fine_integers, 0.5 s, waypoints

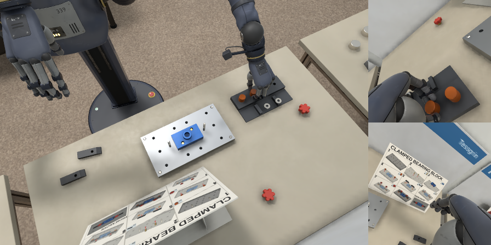R 438 54 403, 0 0 -100, 100 0 0, 96, tips 15 -12 123, 21 106 124, 4 106 125, -13 107 122, -28 104 102. L 425 594 37, 1 0 -100, -98 -20 -1, 21, tips 15 -28 125, 24 -65 126, 7 -65 126, -10 -40 66, -21 -39 60. Base. Camera 826 253 825, -41 6 -91, 26 96 -5
43762,5409,40323,22213,22215,-9,9600,1493,-1194,12309,2112,10564,12424,394,10618,12530,-1256,10668,12163,-2816,10435,10223,42488,59364,3715,-24286,19887,-117,2119,1511,-2841,12452,2360,-6455,12562,655,-6464,12560,-973,-3972,6587,-2137,-3887,5972,0,0,0

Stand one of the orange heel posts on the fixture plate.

43760,5414,40326,22211,22215,-5,9600,1493,-1193,12310,2112,10562,12425,393,10616,12531,-1256,10666,12164,-2816,10434,10224,42523,59307,4370,-24285,19885,-118,204,1618,-4073,12046,2255,-5931,12336,555,-5891,12248,-970,-4022,6114,-2036,-3992,5485,0,0,0
